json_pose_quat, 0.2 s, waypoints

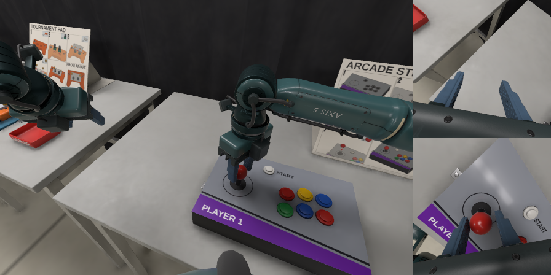R 411 -35 105, 0 1 -100, 73 -68 -1, 43. L 436 329 200, 59 15 -79, 24 -97 0, 60. Base. Camera 113 10 455, 76 9 -65, 11 -99 0
{"right": {"position": [0.411, -0.035, 0.105], "rotation": [0.004, -0.918, -0.398, -0.001], "gripper": 0.043}, "left": {"position": [0.436, 0.329, 0.200], "rotation": [0.041, -0.939, -0.115, -0.321], "gripper": 0.060}, "base": [0.000, 0.000, 0.000]}

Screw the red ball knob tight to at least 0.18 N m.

{"right": {"rotation": [0.004, -0.915, -0.403, -0.002]}, "left": {"rotation": [0.040, -0.940, -0.114, -0.320]}}
